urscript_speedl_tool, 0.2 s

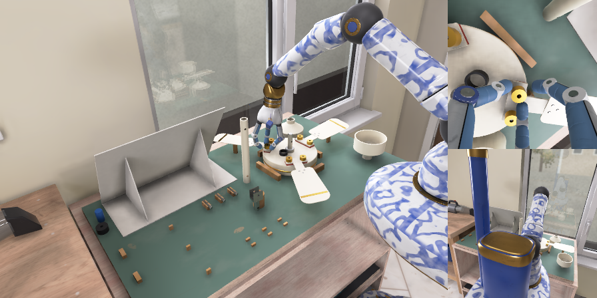R 105 628 1046, -15 99 -6, -77 -7 63, 32, tips 0 -24 146, 20 12 146, -21 12 147. Base. Camera 733, -4 52 85, 100 8 0

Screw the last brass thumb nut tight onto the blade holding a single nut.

speedl(in_tool([-0.009, -0.005, 0.000, 0.19, -0.33, 0.00]), a=5)
rq_move(197)
set_thumb([0.000, 0.000, 0.000])
set_index([0.000, 0.000, 0.000])
set_middle([0.000, 0.000, 0.000])
set_base([0.000, 0.000, 0.00])
